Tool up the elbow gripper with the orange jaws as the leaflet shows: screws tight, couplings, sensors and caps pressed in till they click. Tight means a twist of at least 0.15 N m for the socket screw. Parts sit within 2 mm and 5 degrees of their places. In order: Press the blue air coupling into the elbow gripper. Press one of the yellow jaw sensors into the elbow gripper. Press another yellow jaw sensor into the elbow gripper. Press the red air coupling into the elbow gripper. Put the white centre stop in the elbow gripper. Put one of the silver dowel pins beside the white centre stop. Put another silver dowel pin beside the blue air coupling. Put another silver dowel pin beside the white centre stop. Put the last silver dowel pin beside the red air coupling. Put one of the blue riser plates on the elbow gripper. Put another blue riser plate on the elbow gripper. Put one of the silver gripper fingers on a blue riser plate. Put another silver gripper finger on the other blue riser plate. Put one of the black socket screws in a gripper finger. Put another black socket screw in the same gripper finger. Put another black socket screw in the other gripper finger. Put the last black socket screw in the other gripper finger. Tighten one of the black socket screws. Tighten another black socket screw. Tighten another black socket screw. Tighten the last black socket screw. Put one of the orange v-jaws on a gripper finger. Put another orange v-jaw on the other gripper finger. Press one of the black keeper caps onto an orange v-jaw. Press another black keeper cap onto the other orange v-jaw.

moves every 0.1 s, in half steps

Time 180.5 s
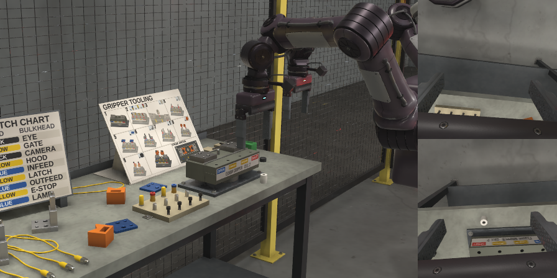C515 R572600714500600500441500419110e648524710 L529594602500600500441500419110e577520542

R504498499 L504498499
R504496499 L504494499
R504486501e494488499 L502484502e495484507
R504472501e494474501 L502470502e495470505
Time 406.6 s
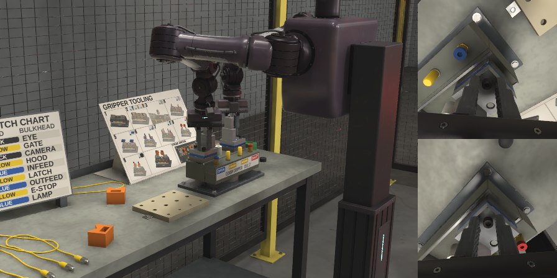C515 R523631766503600491596500528020e586533793 L497631718498600509403500477020e474538647

R502498498500438500500 L504500497500438500500
R502498498500494500500 L502498500500494500500
R504500499500552500500 L502498500500552500500e500486498
R504500499500596500500 L502498500500594500500
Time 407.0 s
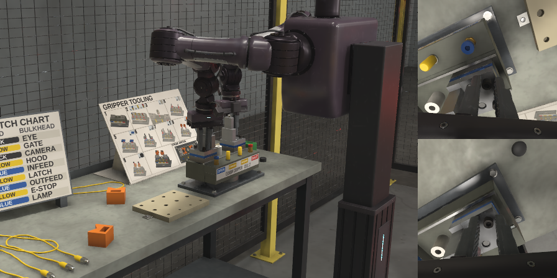C515 R523631766504600492593500537020e586533793 L497631718498600508405500469012e474538648

R502500500500612500500 L502500498500612502500
R502500498500614500500 L502500498500616502500e503480504
R500498498500616500500e520520510 L502500498500616500500
R500498498500616500500 L502498498500616500500
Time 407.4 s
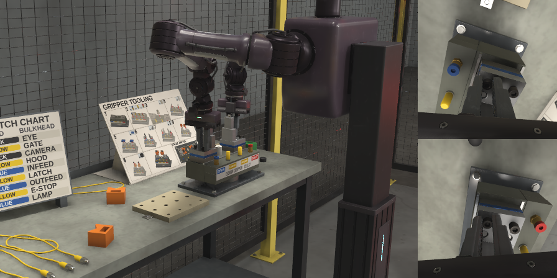C515 R523631766496600492588500453012e591539795 L497631718505600507415500552012e474534647

R500498498500616500500 L504498497500616500500
R500498498500606500510 L504498497500606500510e507476525
R500498498500562500508 L504498497500562500508
R498498498500506500500 L504498497500506500500
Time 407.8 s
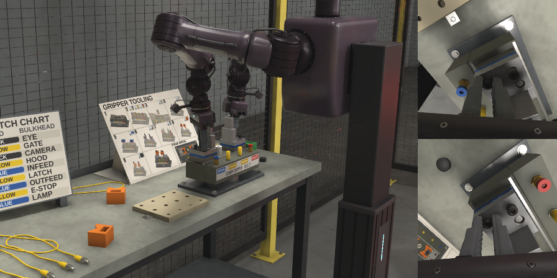C515 R523631766492600496536500407019e593542796 L497631718509600502470500595016e475529651

R500498498500448500500 L502498498500448502500
R502498498500404500500e489480496 L502500498500404502500e495518487
R502498498500386500500 L502500498500388500500
R502498498500384502500 L502498498500386500500
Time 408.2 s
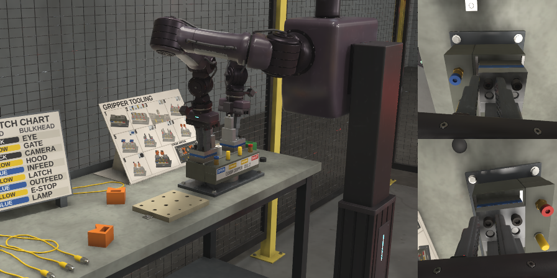C515 R523631766496600492583499444020e591539796 L497631718505600507421500561020e474533648

R504498497500386500500e473476487 L500498500500384500500
R502498500500386500500 L502500500500384500500e499520504
R502498500500384500500 L502500498500384500500
R502498500500394500486 L502498498500394500487
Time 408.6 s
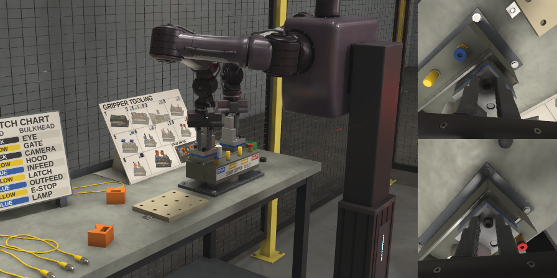C515 R523631766502600491598499518020e586533793 L497631718499600508401500488020e474538648

R502500498500438500500 L502498498500438500500
R502498498500494502500 L502498500500494500500e501498506
R504498499500552502500 L502498500500552500500e499486496
R502498498500596500500 L504498499500596500500
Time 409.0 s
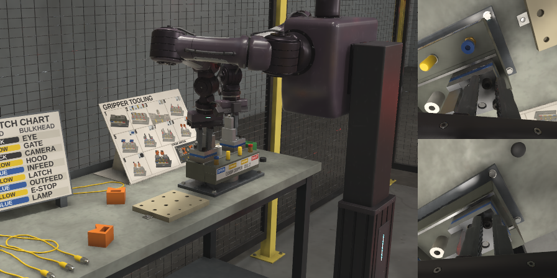C515 R523631766504600493589500545012e586533793 L497631718497600508408500460020e474538648

R502498498500612500500 L502498500502612500500
R500498498500614500500e523524512 L502500498502614500500e502480502
R499498496500616500500 L502500498500616502500
R499498496500616502500 L502500498500616502500
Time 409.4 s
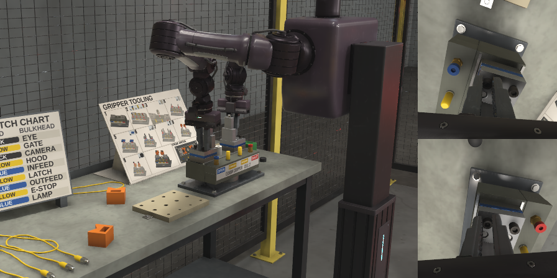C515 R523631766497600493588499453012e591539795 L497631718505600508415500553011e474534647

R500498498500614502500e511518504 L504500497500614500500e507476523
R498498498498606500510 L504500497500606500510
R498498498498562500508 L504500497500562500508
R498498498500508502500 L504500497500508500500
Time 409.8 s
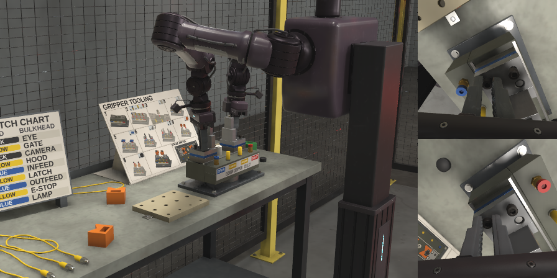C515 R523631766493600496536499407012e593542796 L497631718509600503469500595017e475530651

R498498498500448502500 L502498498500448500500
R502498498500404500500e489482496 L500498498500404500500e495520485
R502498498500386500500 L500498498500388500500
R502498498500384500500 L502498498500384500500
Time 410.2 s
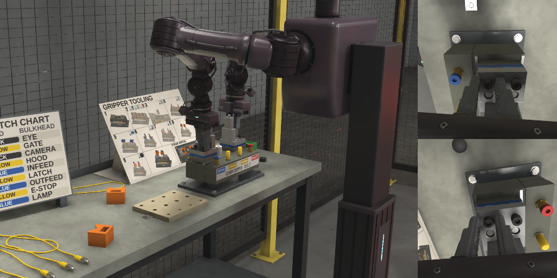C515 R523631766495600492583500444020e592539796 L497631718506600507421500562019e474533648

R504498497500384500500e473478487 L502500498500384500500e497522496
R502498500500384502500 L502500498500384500500
R502500500500384500500 L502498498500384500500
R502500500500394500487e468474482 L502498500500394500487e501514516
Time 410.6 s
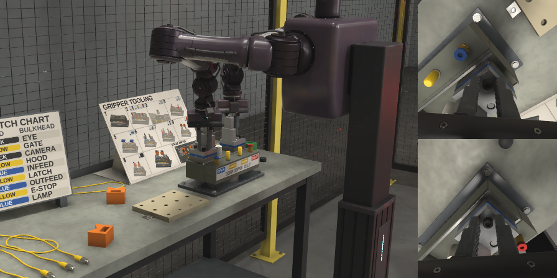C515 R523631766503600491596500529020e586534793 L497631718498600509403500477019e473538647

R502498498500440500500 L502500500500438500500
R502498498500494500500 L502500500500492500500
R504498499500552500500 L502498498500552500500
R502500498500596502500 L502498498500596500500
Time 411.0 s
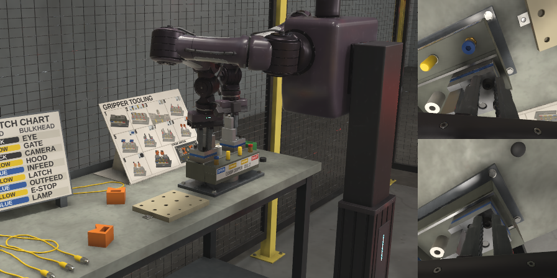C515 R523631766504600492593499538011e585533793 L497631718497600508405500469013e474538648

R502500498500612502500 L502498498500612500500e502482500
R499500496500616500496 L502498498500614500500
R499500496500616500500e516518509 L502498498500616500500
R499500496500616500500 L502498498500616500500
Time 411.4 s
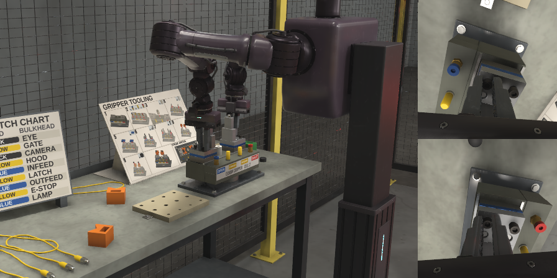C515 R523631766497600492593500463011e591538795 L497631718504600508409500543012e474534647

R497500496500616500500 L504498497502616500500e509474525
R498498498500606502510 L504498497502606500510
R498498498498562502500 L504498497500562500508
R498498498498516502500 L504498497500516500500
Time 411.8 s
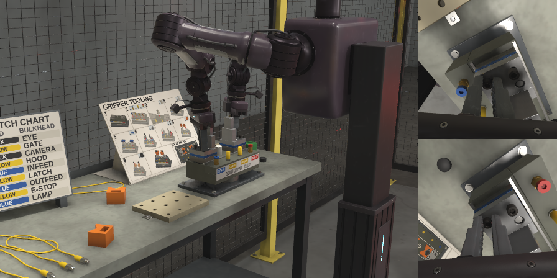C515 R523631766492600497536499407011e594543796 L497631718509600503470500595012e475530651

R498498498500498502500
R500500498 L504498497500496500500
hold
hold
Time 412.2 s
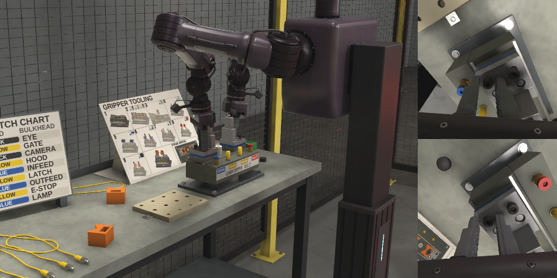C515 R523631766492600497537500407021e593543796 L497631718509600503469500595020e475530651

hold
hold
R502498498500450500500e494488499 L502498498500450502500
R502498498500402500500 L502498498500402502500
R502498498500386500500 L500498498500386500500
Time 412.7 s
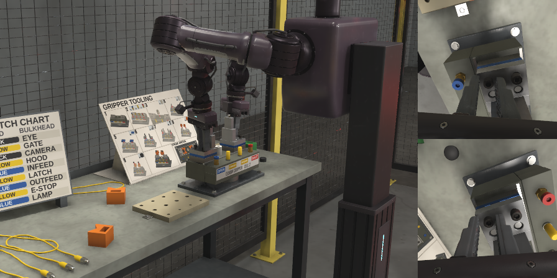C515 R523631766494600494568500427021e593541796 L497631718506600506436500577020e474532649

R502498498500384500500e476478491 L500500498500384500500e496524489
R502498500500384500500 L502500498500384500500
R502498500500386500500 L502498500500386500500e498518502
R502498498500384500500 L502498500500386500500
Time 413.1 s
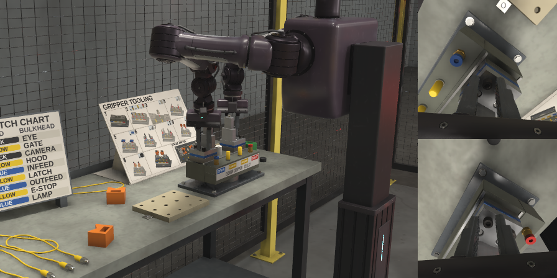C515 R523631766501600491600499507021e588536794 L497631718500600508400500500020e474537647

R502498500500394502486e467472480 L502498500500394500486
R502498500500438502500 L502500498500438500500
R504498497500494500500 L502500498500492500500
R504500497500552500500 L504498497500550500500e499488494
